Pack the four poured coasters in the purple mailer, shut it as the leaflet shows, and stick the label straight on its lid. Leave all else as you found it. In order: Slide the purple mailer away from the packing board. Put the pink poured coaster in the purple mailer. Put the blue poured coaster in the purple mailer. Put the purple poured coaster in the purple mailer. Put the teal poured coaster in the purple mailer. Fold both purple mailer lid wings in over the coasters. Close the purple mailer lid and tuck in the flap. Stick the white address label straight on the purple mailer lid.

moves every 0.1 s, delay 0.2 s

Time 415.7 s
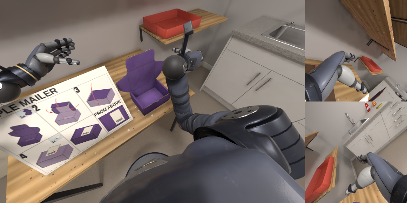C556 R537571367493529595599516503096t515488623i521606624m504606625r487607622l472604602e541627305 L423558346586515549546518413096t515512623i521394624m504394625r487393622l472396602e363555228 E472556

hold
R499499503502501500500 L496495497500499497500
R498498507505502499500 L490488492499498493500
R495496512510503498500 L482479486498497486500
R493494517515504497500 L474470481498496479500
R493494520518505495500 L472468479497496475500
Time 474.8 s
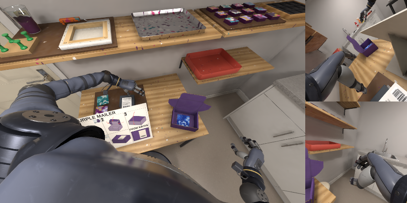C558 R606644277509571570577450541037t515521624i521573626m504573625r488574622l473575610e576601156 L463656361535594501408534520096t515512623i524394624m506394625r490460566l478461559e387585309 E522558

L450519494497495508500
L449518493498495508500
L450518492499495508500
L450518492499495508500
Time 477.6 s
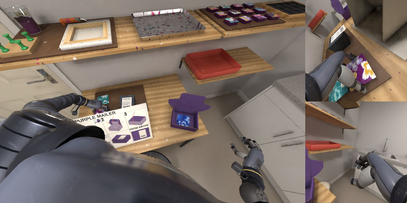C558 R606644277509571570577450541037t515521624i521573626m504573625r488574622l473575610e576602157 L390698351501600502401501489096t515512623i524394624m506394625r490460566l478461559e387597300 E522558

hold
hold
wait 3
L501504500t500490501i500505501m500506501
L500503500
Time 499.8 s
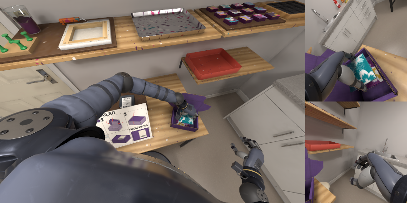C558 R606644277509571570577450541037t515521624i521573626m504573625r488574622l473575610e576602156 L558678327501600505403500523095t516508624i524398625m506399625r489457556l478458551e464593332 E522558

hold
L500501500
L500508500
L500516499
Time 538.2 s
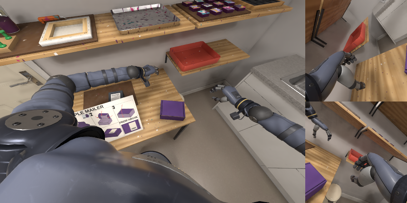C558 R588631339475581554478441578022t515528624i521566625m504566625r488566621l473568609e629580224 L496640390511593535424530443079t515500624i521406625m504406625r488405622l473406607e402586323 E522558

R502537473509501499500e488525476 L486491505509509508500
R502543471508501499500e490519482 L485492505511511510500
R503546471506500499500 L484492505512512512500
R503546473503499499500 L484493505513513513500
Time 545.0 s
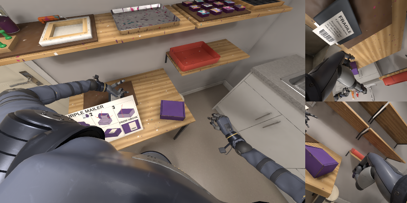C558 R590663318477571566476430567000t522544583i517547624m506543574r490540567l478539561e621596211 L446655379593501537496401513065t515508624i515398625m506457574r490460567l478461560e380582302 E522558

Rt499501498i500502501 L460505501498500502500t500490500i500512500
Ri500502501 L454505500497501502500t500486500i500512500
L452505498497502502500t500485500i500512500
L452505496497502503500t500488500i500512500
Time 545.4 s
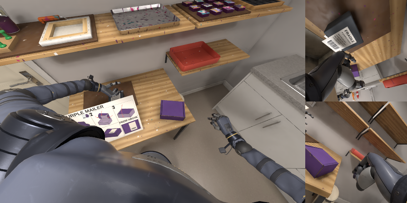C558 R590663318477571567476430567000t521544581i518547624m506543574r490540566l478539560e621596211 L429657379593505536499401516038t515489625i515416625m506457574r490460567l478461560e379581301 E522558

L452505494496502504500t500491500i500512500
L454508491494502507500t500501500i500502500
L457513488492501511500t501496499i501506499m500500498r500500498l500500499
L466521484492500511500t501500500i500501500m500499500r500500499l501500500
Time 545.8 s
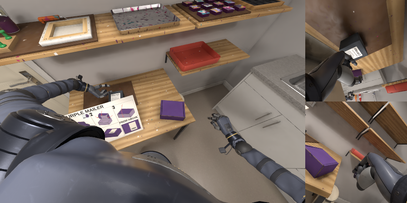C558 R590663318477571567476430567000t521544580i518548625m506543574r490540566l478539560e621596211 L408660376594513533506403522020t515477625i515429626m506457574r490460567l478461560e380582301 E522558

L479531480492500508500t500496499i500505499m500500499
L496535476493498507500t500498500i499502500m500500501r500500501
L513532472496495508500i500502500
L522524468498495508500t500494499i500505499m500500499r500500498l500500498
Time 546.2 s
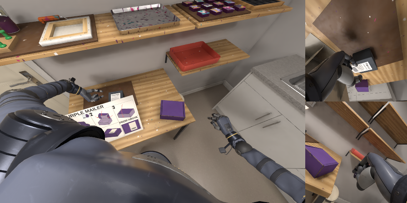C558 R590663318477571567476430567000t521544580i518548625m506543574r490540566l478539560e621596211 L398671369591528531518407532017t515476624i516432625m506456573r490460566l479461559e381584301 E522558

L527515466498497505500t500499500i500501500m500500501r500501500l500501500
L524509471498498503500t500496499i500504499m500500499r500500499l500500499
L518506479499499502500t500501500i500500501m500500501r500500501l500500501
L511503488499500501500t500496499i500504499m500500499r500499499l500500499
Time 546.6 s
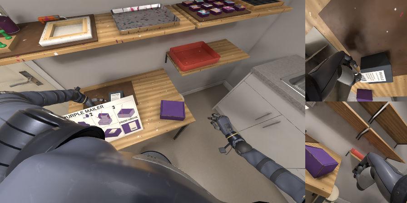C558 R590663318477571567476429567000t521544580i518548625m506543574r490540566l478539560e621596211 L408681356586538534524410537012t515472624i515434625m506457574r490460565l479461559e375577296 E522558

Lt500503501i500497501m500500501r500500501l500500501
hold
L500500499500500500500
hold
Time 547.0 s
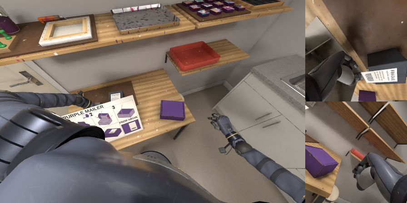C558 R590663318477571566476430567000t521544580i518548625m506543574r490540566l478539560e621596211 L411682351585539535526411538013t515473624i516434625m506457574r490460566l479461559e375576295 E522558

Lt500499500i500501500
L501500501t500495500i500505500
L502500503
L504500505t500496500i500506500
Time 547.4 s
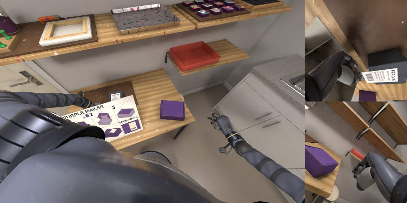C558 R590663318477571567476430567000t521544580i518548625m506543574r490540566l478539560e621596211 L411682351585539535526411538012t515472624i516434626m506457574r490460566l479461560e374576295 E522558

L506500508t500497500i500506500
L508500510t499497500i500506500
L509500510t500497500i501506500
L507500509t500496500i501506500
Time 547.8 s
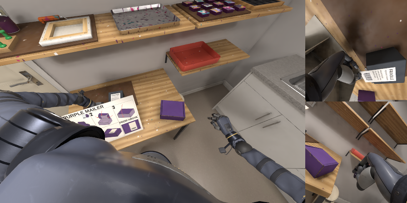C558 R590663318477571567476430567000t521544580i518548625m506543574r490540566l478539560e621596211 L414682354585539535525411538004t515468624i516441626m506457574r490460566l479461560e376578296 E522558

L504500506t500496500i501506499
L502499503t500496500
Lt500496500
Lt500499500
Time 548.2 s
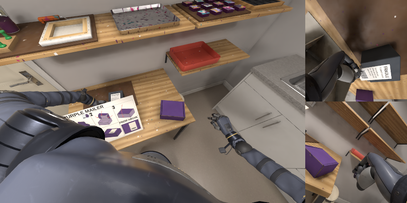C558 R590663318477571566476430567000t521544580i518548625m506543574r490540566l478539560e621596211 L416682357585539535526411538000t515463624i517448625m506457574r490460566l479461560e377579297 E522558

Lt500496498i500505498m500500499r500500499l500500499
Lt501495498i501506498m500500497r500500497l500500497
Lt501496499i501504499
Li501504499m500500497r500500497l501500497
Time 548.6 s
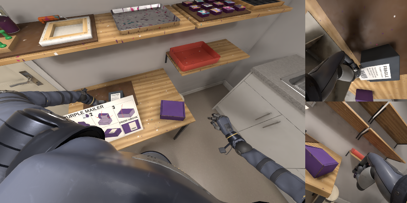C558 R590663318477571567476430567000t521544580i518548625m506543574r490540566l478539560e621596211 L416682357585539535525411538000t515462624i517449625m506457574r490460566l479461559e377579297 E522558

Lm500500497r500500497l501499498
Lt500495498i500505498m500500497l500499498
Li500504499m500500497r500499498
L500498500t500495499
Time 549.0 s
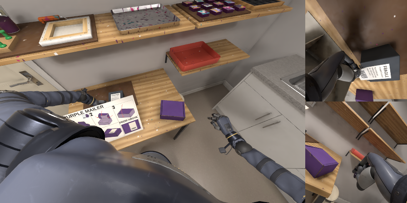C558 R590663318477571567476430567000t521544580i518548625m506543574r490540566l478539560e621596211 L416682357585539535525411538000t515462624i517449625m507456569r490460561l479460555e377579297 E522558

L500495500
L500492500i501505498
L501490500
L500487499t501494498i501506498r499499499l500500499
